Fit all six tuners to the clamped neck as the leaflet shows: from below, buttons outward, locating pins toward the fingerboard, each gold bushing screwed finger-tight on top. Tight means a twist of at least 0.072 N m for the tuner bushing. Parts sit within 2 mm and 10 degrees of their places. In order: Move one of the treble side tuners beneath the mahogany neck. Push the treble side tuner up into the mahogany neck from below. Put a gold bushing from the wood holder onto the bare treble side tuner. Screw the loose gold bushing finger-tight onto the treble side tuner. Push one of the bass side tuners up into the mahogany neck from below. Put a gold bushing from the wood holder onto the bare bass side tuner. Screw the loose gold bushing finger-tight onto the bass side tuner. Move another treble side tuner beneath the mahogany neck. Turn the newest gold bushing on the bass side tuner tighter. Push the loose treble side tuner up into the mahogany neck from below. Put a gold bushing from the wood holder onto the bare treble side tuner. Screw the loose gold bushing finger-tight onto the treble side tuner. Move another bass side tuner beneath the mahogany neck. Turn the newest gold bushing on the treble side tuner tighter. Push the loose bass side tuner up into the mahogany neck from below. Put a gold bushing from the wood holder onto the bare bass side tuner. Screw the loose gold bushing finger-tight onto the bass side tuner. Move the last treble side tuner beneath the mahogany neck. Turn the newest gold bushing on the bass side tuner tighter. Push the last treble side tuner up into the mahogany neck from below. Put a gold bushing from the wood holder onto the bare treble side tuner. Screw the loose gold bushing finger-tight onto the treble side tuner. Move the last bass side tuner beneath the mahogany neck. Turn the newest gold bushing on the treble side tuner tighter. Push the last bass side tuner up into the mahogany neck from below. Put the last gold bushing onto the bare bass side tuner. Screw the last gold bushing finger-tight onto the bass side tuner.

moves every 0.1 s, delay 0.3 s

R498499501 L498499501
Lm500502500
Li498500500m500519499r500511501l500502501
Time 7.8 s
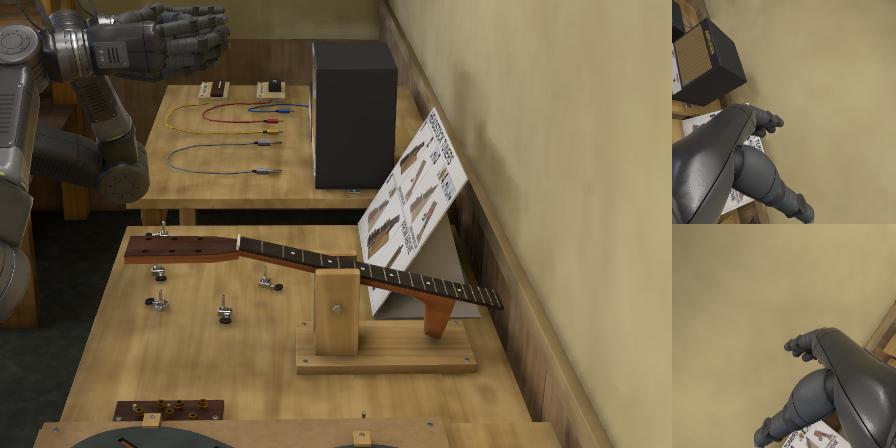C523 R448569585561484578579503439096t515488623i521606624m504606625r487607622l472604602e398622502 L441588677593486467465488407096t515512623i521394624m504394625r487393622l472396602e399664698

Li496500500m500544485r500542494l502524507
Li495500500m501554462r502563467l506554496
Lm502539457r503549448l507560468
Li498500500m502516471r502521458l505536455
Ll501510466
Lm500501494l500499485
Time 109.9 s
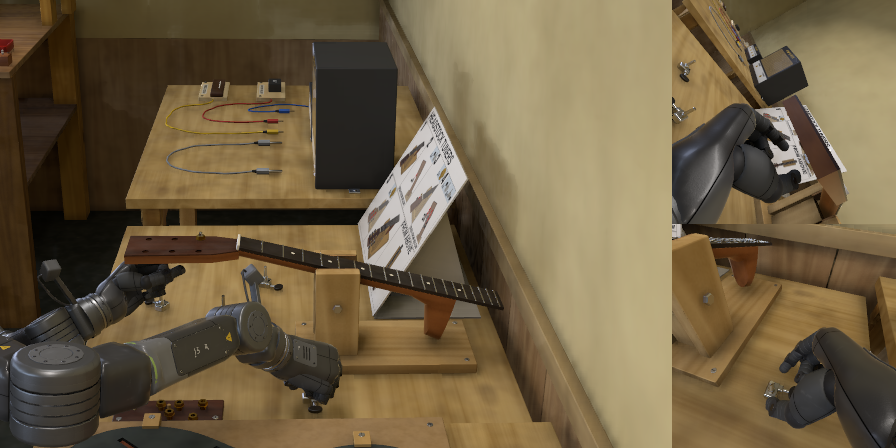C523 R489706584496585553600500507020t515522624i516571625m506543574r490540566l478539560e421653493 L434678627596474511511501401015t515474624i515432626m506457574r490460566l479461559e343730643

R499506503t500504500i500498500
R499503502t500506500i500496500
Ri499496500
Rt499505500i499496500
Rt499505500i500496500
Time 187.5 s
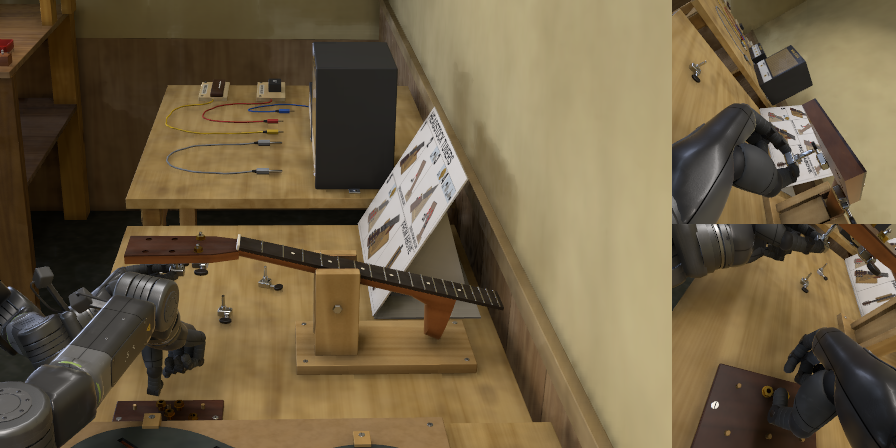C523 R435705576497600500514500599011t517529607i518565608m506544574r490540566l479539559e411659478 L431682627596475510511500401005t516468624i516440626m507455562r490457556l478458551e353722659

R499500500
hold
hold
R499500501 L499498500
R499502501 L499497500
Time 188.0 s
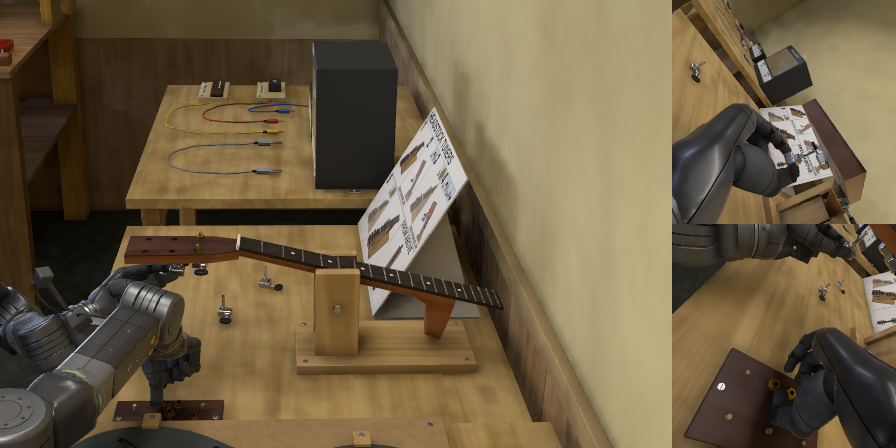C523 R435707575500600500504500600010t517529607i518565608m506543574r490540566l479539560e411661478 L431682627596475510511500401005t516468624i516440626m507455562r490457556l478458551e353722659

R499504501 L499496501500500499500
R499505500 L499496501
R498506500 L499496501500500499500
R499506500
R499505501 L499497501500500499500
R499503501t500502500i500497500 L499497501
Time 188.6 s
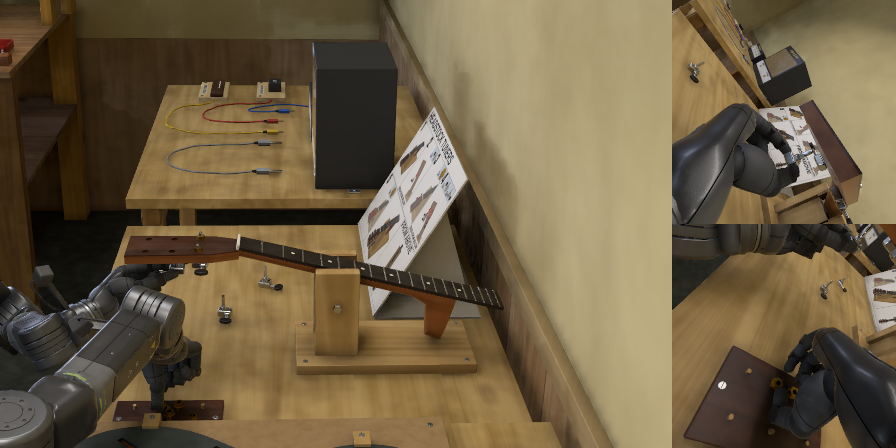C523 R435709575500600500504500600010t517529607i518565608m506543574r490540566l479539560e411662478 L431681627596474510511500401005t516468624i516440626m507455562r490457556l478458551e353722659

Rt500505500i500495500 L500496501500500499500
Ri500495500 L500496500500500499500
Ri500495500 L499496500
Ri500495500 L499497500500500499500
Rt500501500i501495500 L499497501
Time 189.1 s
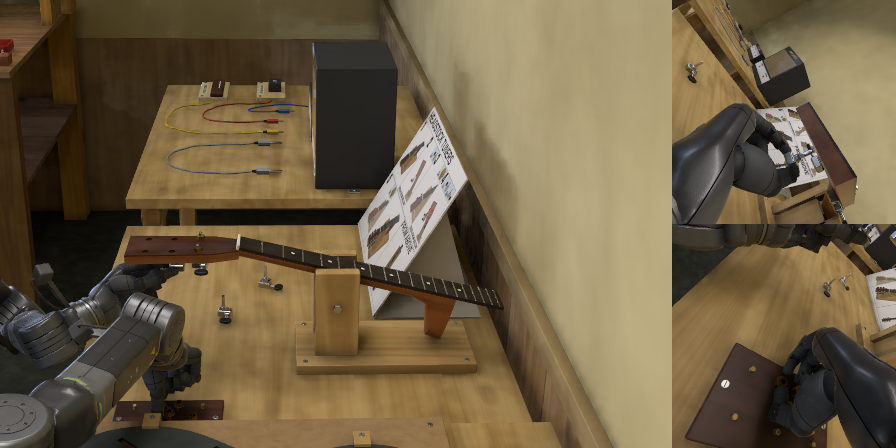C523 R435711575500600500504500600005t517532607i518562608m506543574r490540566l479539560e411662478 L431680627596473510511500401005t516468624i516440626m507455562r490457556l478458551e353722659

Rt500502500 L499497501500500499500
Rt500500499i500498499
Rt501502497i501497497m500500498r500500498l500500498
Rm500500497r500500497
Rt501505498i501495498m500500497r500500497l500500497
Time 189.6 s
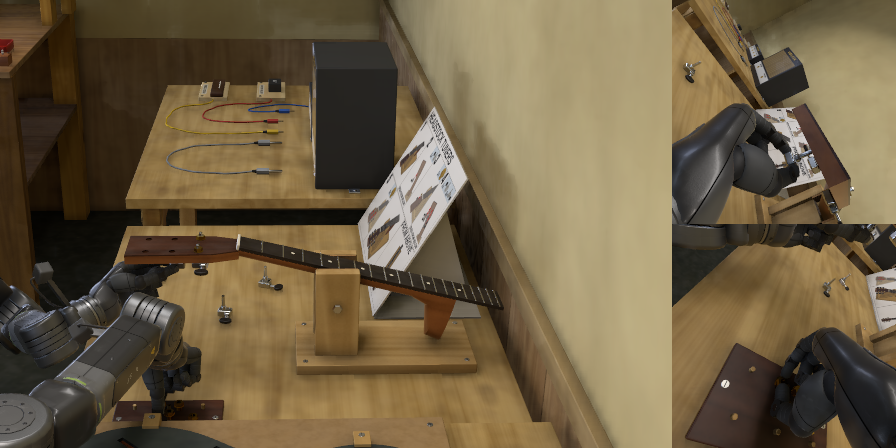C523 R435711575500600500504500600001t517534607i519557609m506543574r490540566l479539560e411662478 L431678627595472510511500401005t516468624i516440626m507455562r490457556l478458551e354722659

Rm500500497r500500497
Rt500505498i500494497m500500497l501501498
R499497500t500506498i501493497m500500497r500501497l501501498 L499498501
R499495500 L499496501
R499493501t501508497i502492496m500500497r500501497l500500498 L499495501
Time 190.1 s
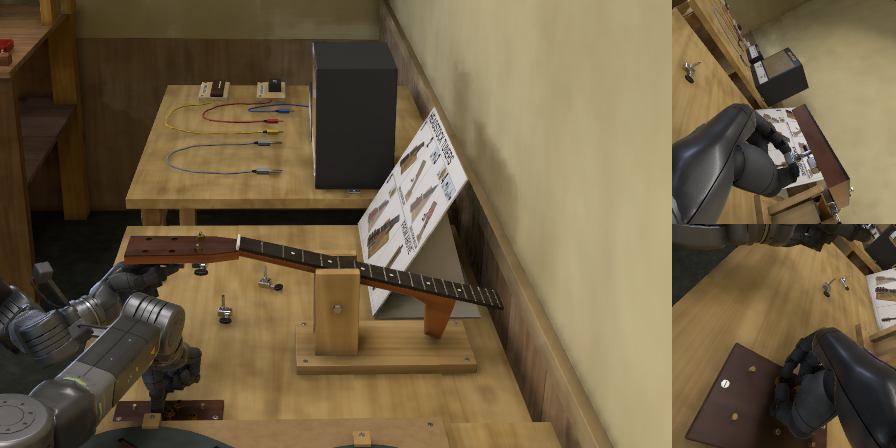C523 R435711575500600500504500600001t518534606i519557608m506543570r490540562l479539556e411662478 L431678627595472510511500401005t516468624i516440626m507455562r490457556l478458551e354722659

R499491501500499500500t501509496i501491495m500500497l500500498 L499494500
R499490502 L499494500
R499484504500496500500m500501498r499501498l500501498e504492505 L499494500
R498474509500492500500 L499495501
R498461516500486499500 L499494501
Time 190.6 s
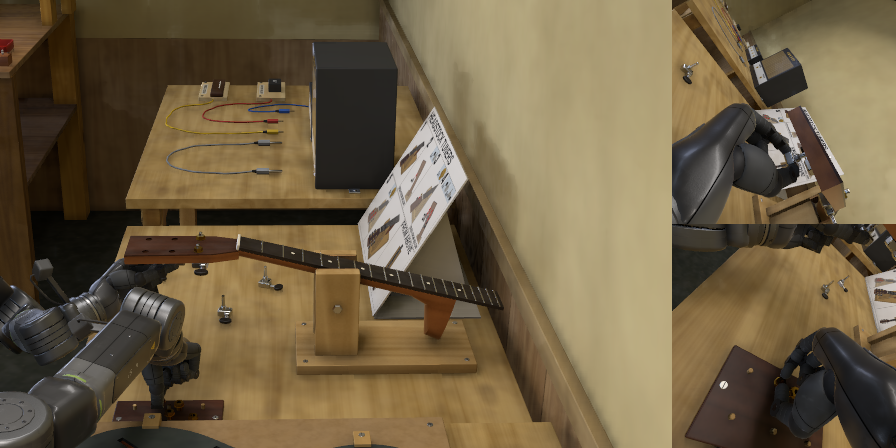C523 R435709575500600500504500600001t518534607i518556609m506543565r490541558l479540553e411662478 L431677627595472510511500401005t516468624i516440626m507455562r490457556l478458551e354721659

R498449524500479500500m500501499r500501499l500501499 L499495501
R499442531499474500500 L499494501
R499437536500471500500e529476553 L499494501
R498441541500470500500e526474560 L498494501
R498444547500469500500e522473569 L498493501t501490497m500500501
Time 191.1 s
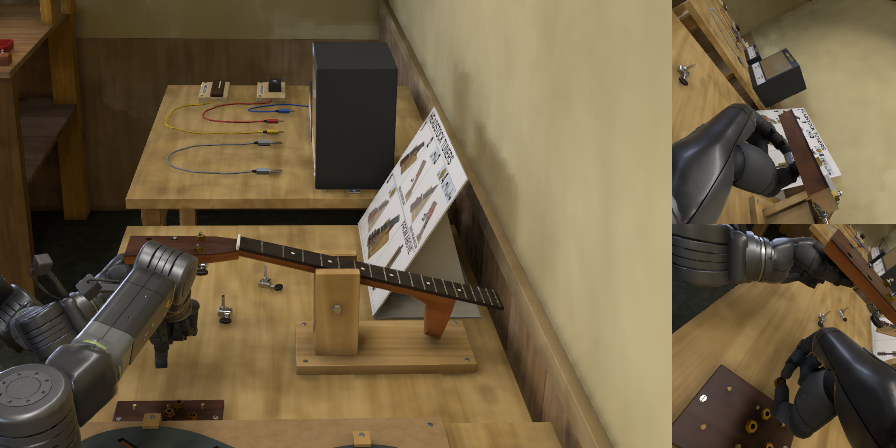C523 R434692582500600500482500598001t518534607i518556608m506545564r490542556l478542551e416657485 L431675627595472510511500401005t516468624i516440626m507455562r490457556l478458551e355721659

R498452554500469500500 L499494501t501491497i501509497
R498462560500470500500 L499496501
R497473561499472500500 L499497501t501490497i501510497
R498481559499475500500 Lt502487497i502511497
R498488548500481499500 Lt502486496i502513496
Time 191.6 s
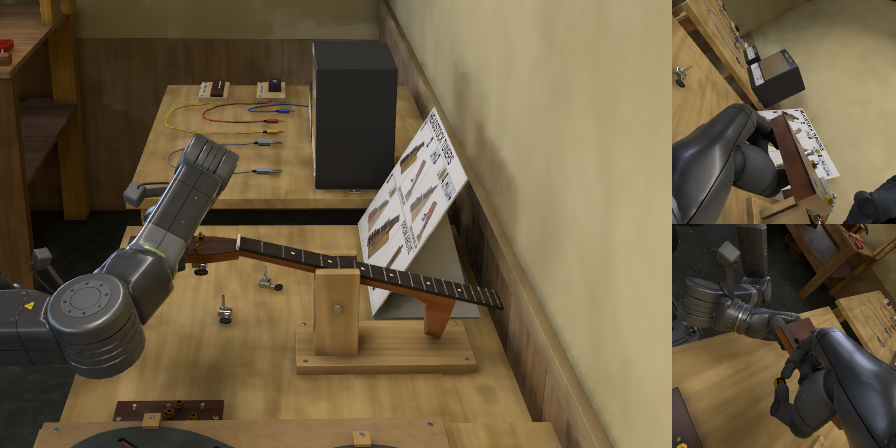C523 R434665607500600500432499574002t518534607i518556608m506545563r490542556l478542551e428643524 L431673627595472510511500401006t515468624i516440626m507455563r490457556l478458551e356720658

R498494534500487499500 L499497500t503483495i503515495
R498497518500493499500 Lt503481494i502516494
R499499508 L499497500500500499500t503480493i503518493
hold
Lt504481494
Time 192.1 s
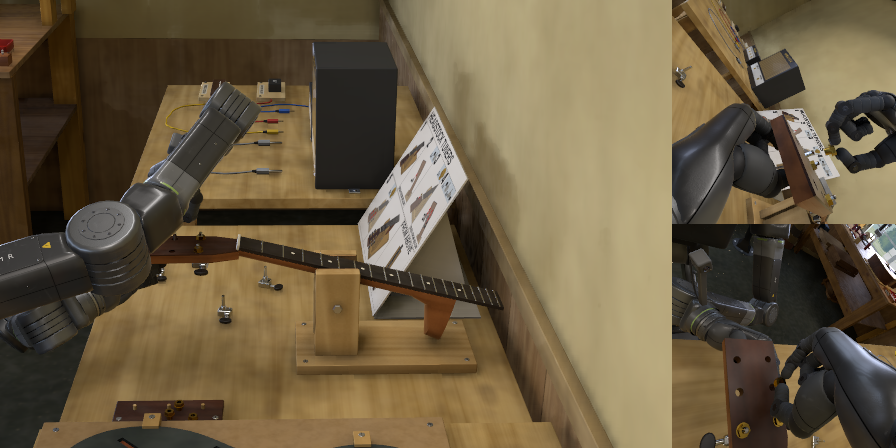C523 R433659628499600499413500550002t518534607i518556608m506545563r490542556l478542551e423637556 L431672628595472510511500401005t515468624i516441626m507455563r490457556l478458551e356720658

hold
hold
R499501499
R499502499
R498505499e501501496
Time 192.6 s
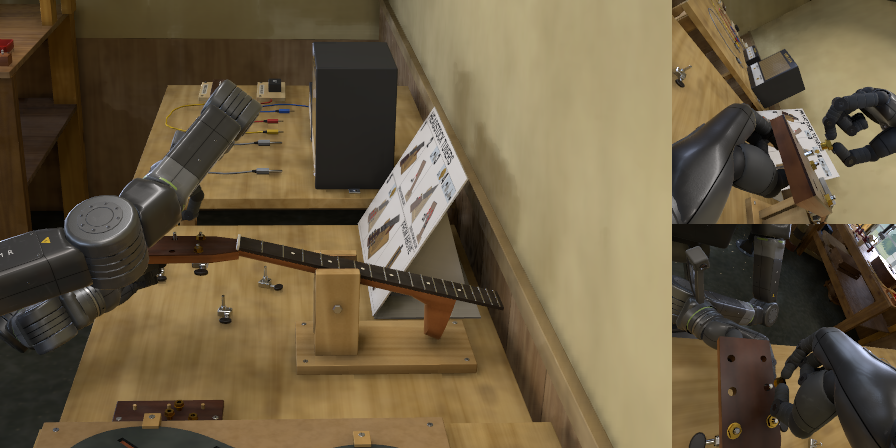C523 R433659628500600499413500550002t518534607i518556608m506545563r490542556l478542551e422637557 L431672628595472510511500401005t515468624i516441626m507455563r490457556l478458551e356720658

R498506499
R498506499
R499506500
R498506500
R498507500
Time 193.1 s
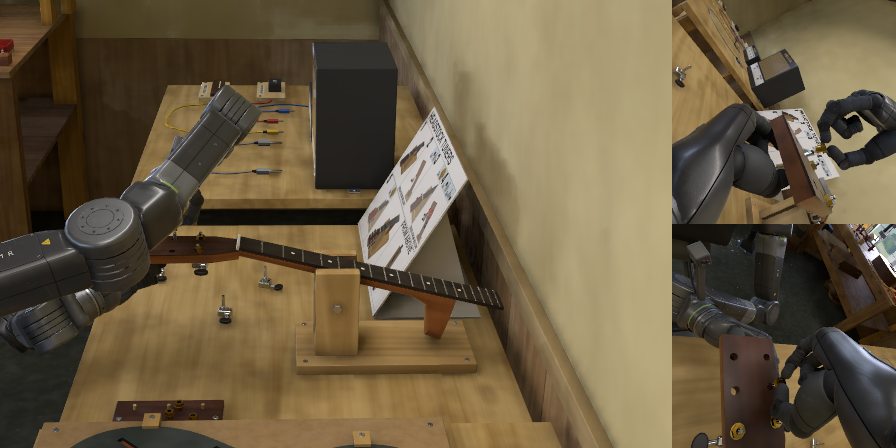C523 R433662628500600499413500550002t518534607i518556608m506545563r490542556l478542551e423638556 L431672628595472510511500401005t515468624i516441626m507455563r490457556l478458551e356720658

R499506500
R499506500
R499504500
R499503499500504500500
R500502499500523500500
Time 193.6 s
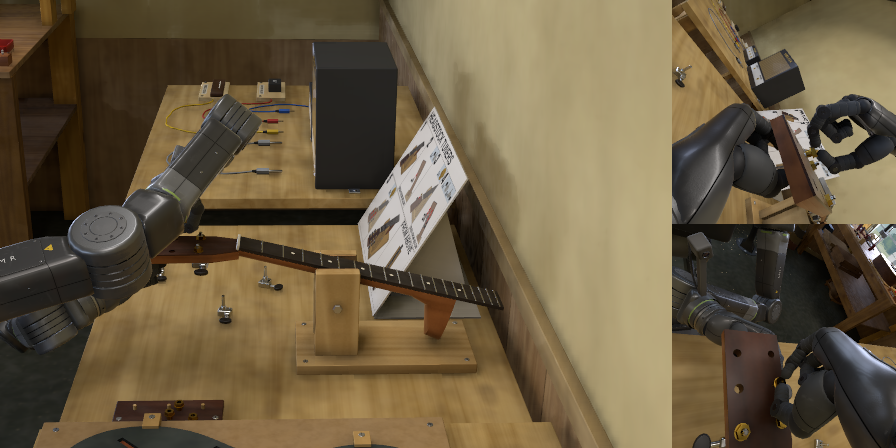C523 R433665628500600499413500550002t518534607i518556608m506545563r490542556l478542551e424640555 L431672628595472510511500401005t515468624i516441626m507455563r490457556l478458551e356720658

R501500499501545499500e512502450
R501500498501559499500 Lt505480493
R500500498501561500500e504487446
R500499498501559500500e497473457
R499499498501555500500
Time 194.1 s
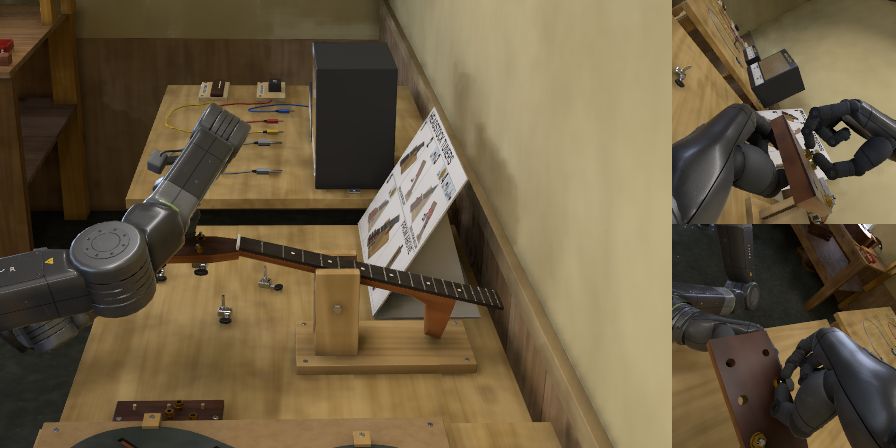C523 R434666628501600499446501584001t518534607i518556608m506545563r490542556l478542551e427640540 L431672628595472510511500401005t514468624i516440626m507455563r490457556l478458551e356720658

R499499498501553500500e489461481
R499500498501552500500
R498499499500552500500
R498500499500554500500e483462519
R498500499499556500500
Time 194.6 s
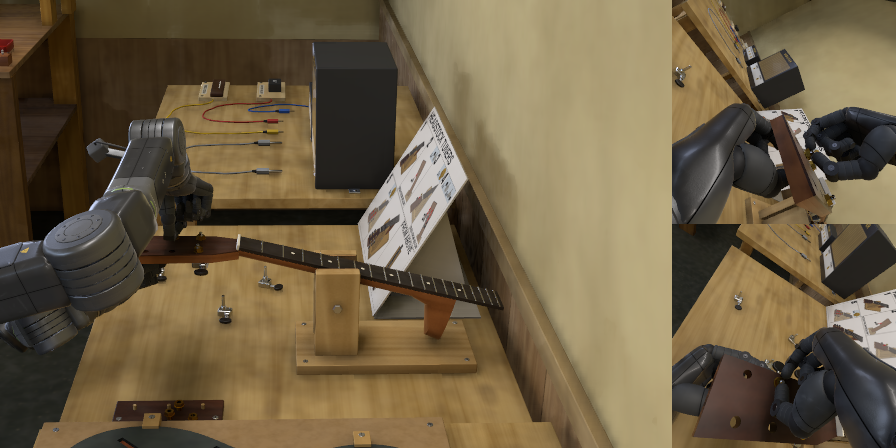C523 R434666628500600500527500596001t517534607i518556609m506545563r490542556l478542551e425629527 L431672627595471510511500401005t514468624i516440626m507455563r490457556l478458551e356720658

R497500499499560499500
R497499499499561499500e478474550
R497499499499562499500 Lt506481494
R497499500499559499500e478490556
R497499500499540499500
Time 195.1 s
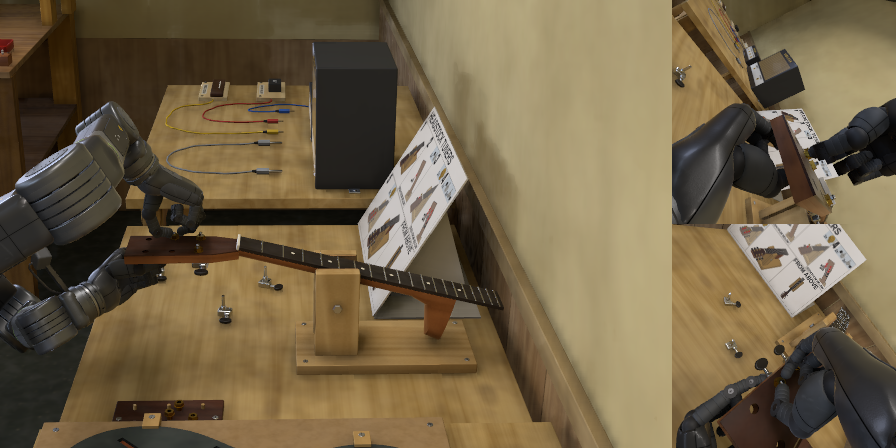C523 R434666627499600501596501527001t517534607i518556609m506545563r490542556l478542551e415609540 L431672627595471510511500401005t515468624i516440626m507455563r490457556l478458551e356720658

R498499500499519499500t501507496i501493496
Rt500502499i500498499
R499499500499500500500t500499500i500501500
Rt500498500
Rt500497500i499502500
